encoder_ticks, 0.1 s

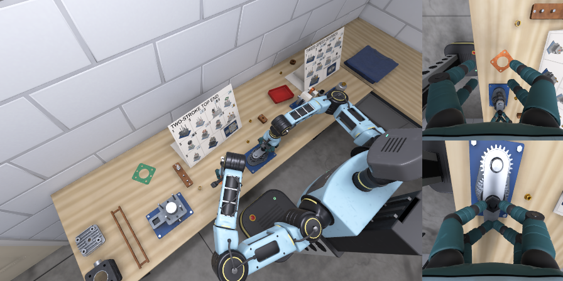R joints 83 24 -89 107 -97 90 -103, 398 -20 116, 1 0 -100, 99 12 1, 17, tips 19 -16 131, 19 17 131, -19 6 128, -19 -6 128. L joints 111 82 -97 129 101 -99 -133, 359 303 220, 0 0 -100, 100 -1 0, 53, tips 19 35 131, 19 -35 131, -19 -35 131, -19 35 131. Torso joints 661. Base. Camera 227 537 1068, 35 -31 -88, -60 -80 4
2997,2320,1034,3270,944,3069,873,17,19,-16,131,19,17,131,-19,6,128,-19,-6,128,3313,2982,941,3513,3195,924,532,53,19,35,131,19,-35,131,-19,-35,131,-19,35,131,661,0,0,2048

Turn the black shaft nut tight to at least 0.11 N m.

2979,2318,1048,3291,935,3084,1319,1,19,-5,127,20,1,125,-19,2,126,-19,-1,125,3313,2982,941,3513,3195,924,532,53,19,34,131,19,-35,131,-19,-34,131,-19,36,131,661,0,0,2048
